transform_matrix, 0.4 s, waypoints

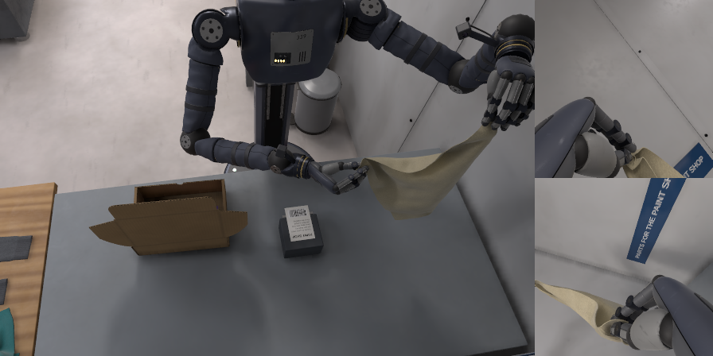R 531 111 377, -6 92 39, 99 12 -12, 0, tips 18 42 125, 24 53 126, 8 47 126, -13 47 122, -27 49 109. L 605 272 637, 70 -39 -60, -53 29 -80, 0, tips 10 -41 124, 21 -45 124, 5 -53 126, -12 -47 122, -28 -49 109. Base. Camera 986 -214 1196, -49 9 -87, 14 99 3
right matrix: 0.157 0.985 -0.064 0.531 -0.374 0.120 0.920 0.111 0.914 -0.121 0.387 0.377; gripper: 0.000; thumb: 0.018 0.042 0.125; index: 0.024 0.053 0.126; middle: 0.008 0.047 0.126; ring: -0.013 0.047 0.122; little: -0.027 0.049 0.109
left matrix: -0.484 -0.529 0.697 0.605 -0.875 0.290 -0.388 0.272 0.003 -0.798 -0.603 0.637; gripper: 0.000; thumb: 0.010 -0.041 0.124; index: 0.021 -0.045 0.124; middle: 0.005 -0.053 0.126; ring: -0.012 -0.047 0.122; little: -0.028 -0.049 0.109
base: 0.000 0.000 0.000

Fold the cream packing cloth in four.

right matrix: 0.219 0.974 -0.051 0.522 -0.244 0.105 0.964 0.093 0.945 -0.198 0.260 0.409; thumb: 0.020 0.077 0.107; index: 0.019 0.033 0.117; middle: 0.005 0.038 0.120; little: -0.028 0.049 0.109
left matrix: -0.488 -0.508 0.710 0.631 -0.872 0.260 -0.414 0.300 0.026 -0.821 -0.570 0.591; thumb: 0.019 -0.073 0.107; index: 0.018 -0.029 0.116; middle: 0.005 -0.043 0.120; ring: -0.012 -0.048 0.122
